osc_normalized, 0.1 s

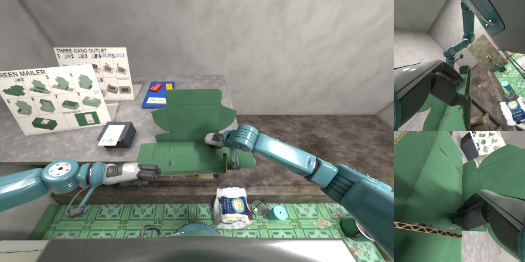R 472 -80 869, 29 -14 -95, 46 89 1, 0, tips 14 39 124, 20 51 125, 4 52 125. L 291 156 943, 13 -50 -85, -21 83 -52, 37, tips 15 -19 125, 21 -70 126, 4 -72 126. Base. Head 0 50. Camera 131 0 1392, 64 0 -77, 0 -100 0

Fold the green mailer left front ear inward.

[0.000, 0.000, 0.000, 0.000, 0.000, 0.000, 1.00, 0.000, 0.000, 0.000, 0.000, 0.000, 0.000, 0.000, 0.000, 0.000, -0.021, 0.017, -0.057, -0.004, 0.001, 0.002, 0.42, 0.000, -0.007, 0.000, 0.000, 0.011, 0.000, 0.001, 0.012, 0.000, 0.000, 0.000, 0.000, 0.000, 0.000]
